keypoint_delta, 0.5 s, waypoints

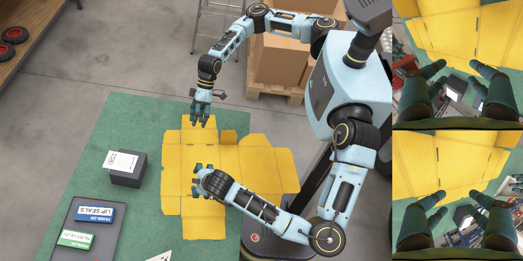R 62 992 838, -16 83 -54, 14 -52 -84, 40, tips 18 -28 131, 19 28 131, -19 28 131, -19 -28 131. L 69 993 575, -18 82 53, -8 53 -84, 40, tips 18 29 131, 19 -28 131, -19 -28 131, -19 28 131. Base. Camera 1135, 4 78 62, 100 -6 0

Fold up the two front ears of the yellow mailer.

R408543547497505513498505502t500501500i500500500m500500500r500500500 L411544448498505486498504496t500500500i500500500m500500500r500500500
